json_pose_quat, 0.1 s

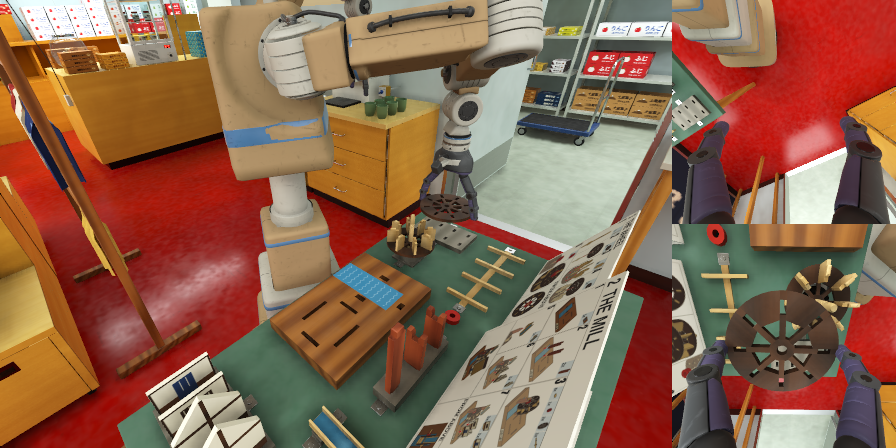R 367 -216 176, 0 0 -100, -47 89 0, 125, tips 0 -74 147, 0 68 148. L 318 317 363, 0 0 -100, -1 100 0, 126, tips 0 75 146, 0 -74 147. Base. Camera -70 -834 597, 20 81 -55, 96 -26 -4
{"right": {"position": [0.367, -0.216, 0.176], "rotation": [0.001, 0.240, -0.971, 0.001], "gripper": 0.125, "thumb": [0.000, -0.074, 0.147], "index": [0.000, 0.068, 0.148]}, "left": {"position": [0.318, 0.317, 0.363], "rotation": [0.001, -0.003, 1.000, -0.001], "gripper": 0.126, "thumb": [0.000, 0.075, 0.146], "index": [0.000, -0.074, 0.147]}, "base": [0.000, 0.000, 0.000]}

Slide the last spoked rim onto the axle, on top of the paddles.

{"right": {"position": [0.366, -0.213, 0.168], "rotation": [0.000, 0.243, -0.970, 0.000], "gripper": 0.110, "thumb": [0.000, -0.062, 0.150], "index": [0.000, 0.049, 0.151]}, "left": {"position": [0.319, 0.317, 0.363]}}
